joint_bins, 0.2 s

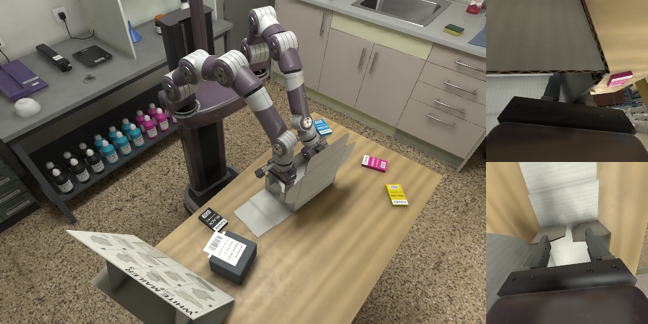R joints -9 45 14 79 1 42 -81, 532 -114 88, 1 1 -100, -100 2 -1, 67. L joints -16 23 63 62 -81 18 87, 557 114 43, 53 17 -83, 3 98 22, 26. Torso joints 745. Base. Camera 977 -657 993, -51 43 -74, 65 76 -1

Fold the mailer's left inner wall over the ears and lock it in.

128 128 128 128 128 128 128 186 128 129 127 129 129 127 127 54 128 128 128 128
